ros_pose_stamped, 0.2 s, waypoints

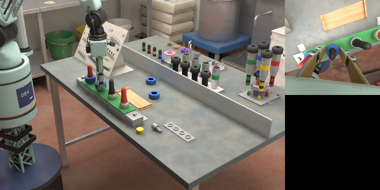R 562 99 100, 0 0 -100, 56 -83 0, 63. Base. Camera 1461 -1376 939, -36 80 -47, 91 41 0
pose: {position: {x: 0.5621, y: 0.0989, z: 0.1001}, orientation: {x: -0.957, y: -0.291, z: 0.000, w: 0.002}}
gripper: {position: 0.0627}
base: {forward: 0.0000, left: 0.0000, turn_left: 0.000}

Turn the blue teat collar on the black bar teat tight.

pose: {position: {x: 0.5620, y: 0.0986, z: 0.1000}, orientation: {x: -0.890, y: -0.457, z: 0.000, w: -0.003}}
base: {forward: 0.0001, left: -0.0001, turn_left: 0.000}
